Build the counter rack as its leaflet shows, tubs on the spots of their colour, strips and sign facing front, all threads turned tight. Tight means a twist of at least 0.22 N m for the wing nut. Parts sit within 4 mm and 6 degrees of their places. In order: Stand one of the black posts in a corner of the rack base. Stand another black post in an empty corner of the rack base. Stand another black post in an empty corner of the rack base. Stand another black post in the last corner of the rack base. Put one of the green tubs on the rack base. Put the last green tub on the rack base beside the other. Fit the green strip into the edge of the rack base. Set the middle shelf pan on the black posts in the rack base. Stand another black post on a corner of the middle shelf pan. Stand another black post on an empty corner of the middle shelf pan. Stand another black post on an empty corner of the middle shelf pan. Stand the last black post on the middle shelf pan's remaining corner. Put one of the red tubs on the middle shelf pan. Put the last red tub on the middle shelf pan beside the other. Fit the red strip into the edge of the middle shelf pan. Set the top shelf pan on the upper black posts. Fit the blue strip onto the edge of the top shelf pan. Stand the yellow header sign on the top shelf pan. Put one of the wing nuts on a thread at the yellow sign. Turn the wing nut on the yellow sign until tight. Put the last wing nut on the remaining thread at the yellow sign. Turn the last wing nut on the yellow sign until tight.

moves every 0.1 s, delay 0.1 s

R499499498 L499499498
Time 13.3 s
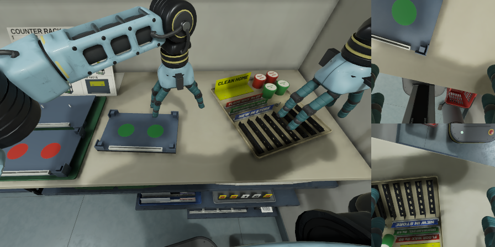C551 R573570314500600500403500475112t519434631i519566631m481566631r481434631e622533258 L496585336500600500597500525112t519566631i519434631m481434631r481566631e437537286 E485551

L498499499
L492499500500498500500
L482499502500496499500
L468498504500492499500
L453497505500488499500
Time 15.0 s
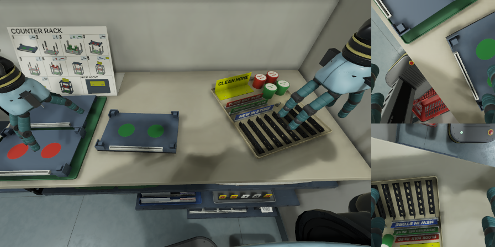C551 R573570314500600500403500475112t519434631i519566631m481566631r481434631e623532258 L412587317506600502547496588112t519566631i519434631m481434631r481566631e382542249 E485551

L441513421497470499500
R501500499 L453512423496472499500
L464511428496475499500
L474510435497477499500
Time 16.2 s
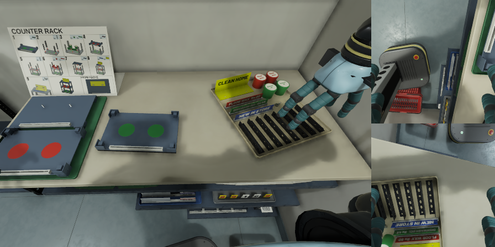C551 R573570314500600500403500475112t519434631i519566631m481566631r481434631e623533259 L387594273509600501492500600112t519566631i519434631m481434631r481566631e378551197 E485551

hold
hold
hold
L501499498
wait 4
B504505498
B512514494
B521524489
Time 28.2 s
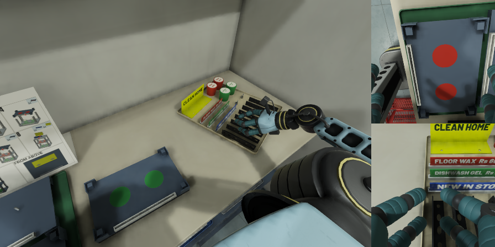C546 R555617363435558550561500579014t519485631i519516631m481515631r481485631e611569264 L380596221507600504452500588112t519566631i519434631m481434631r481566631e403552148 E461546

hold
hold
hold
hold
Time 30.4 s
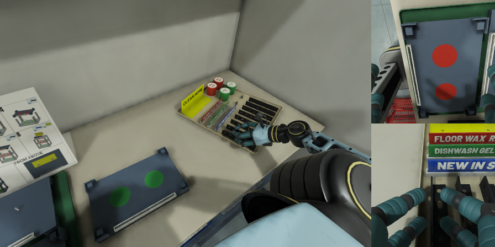C546 R555634364435557550561500580014t519485631i519516631m481515631r481485631e609576267 L380596221507600504452500588112t519566631i519434631m481434631r481566631e403552148 E461546

hold
hold
hold
Rm500487495r500513495
hold
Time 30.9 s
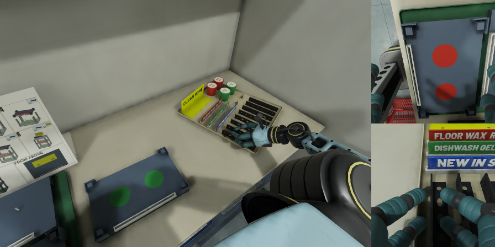C546 R555635364435557550561500579014t519485631i519516631m481515631r481485631e608576267 L380596221507600504452500588112t519566631i519434631m481434631r481566631e403552148 E461546

Rm500487495r500513495
Rm500488494r500512494
Rm500488494r500512494
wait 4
R500492499
R498483499
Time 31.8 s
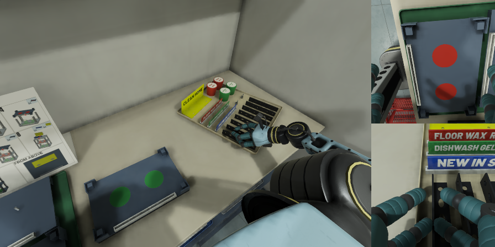C546 R555635364435557550561500579014t519485631i519516631m481507628r481493628e608576267 L380596221507600504452500588112t519566631i519434631m481434631r481566631e403552148 E461546

R491470498499501498500
R479460496497502495500e512457509
R460459492493503489500e513435528
R439463487488503486500e508431547
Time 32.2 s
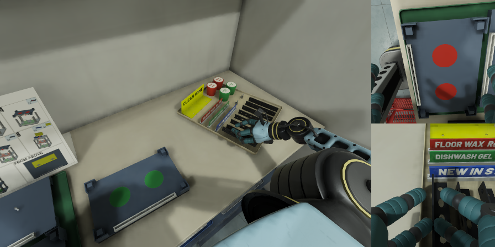C546 R554628363437559550562500579014t519485631i519516631m481507628r481493628e610570267 L380596221507600504452500588112t519566631i519434631m481434631r481566631e402552148 E461546

R422471481485504484500e499448561
R413476477484505483500e489473572
R413478475484507482500e478493581
R416479473484509481500e463502593
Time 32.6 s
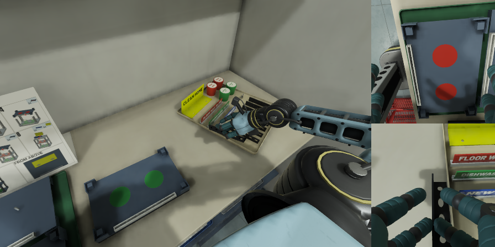C546 R534618359449576541564501577014t519485631i519515631m481507628r481493628e612553283 L380596221507600504452500588112t519566631i519434631m481434631r481566631e403552148 E461546

R419480470484509480500
R420481466483509480500
R421484462481508480500
R421486458480508480500e396491582 Le500501500
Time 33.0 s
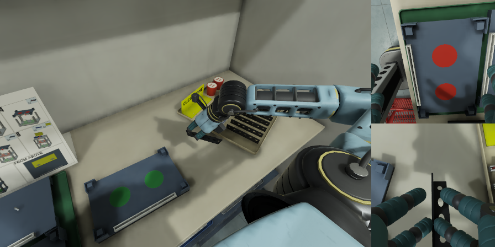C546 R509613350469590530570500571014t519485631i519515631m481507628r481493628e598553312 L380596221507600504452500588112t519566631i519434631m481434631r481566631e402552148 E461546

R422488453480507480500e388490565
R424490449479507480500e386489547
R427492445479506481500e385492529
R429494442478506482500 Le499501501
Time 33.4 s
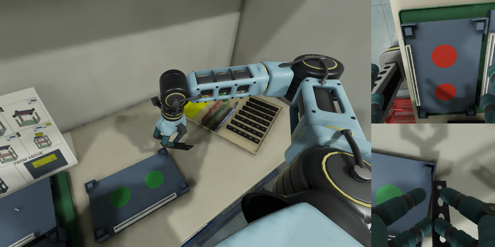C546 R486610337491599511576499565014t519485631i519515631m481507628r481493628e567551334 L380597221507600504452500587112t519566631i519434631m481434631r481566631e403553148 E461546

R432496440478506482500
R434499438478506483500
R438502435478507484500
R440505433477507485500
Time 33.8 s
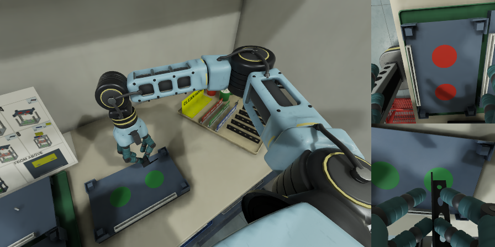C546 R465609319512599488580497560014t519485631i519515631m481507628r481493628e535549337 L380596221507600504452500588112t519566631i519434631m481434631r481566631e403553148 E461546

R444507431477507485500
R448509430477506486500
R455512434479506488500
R462515441482505490500
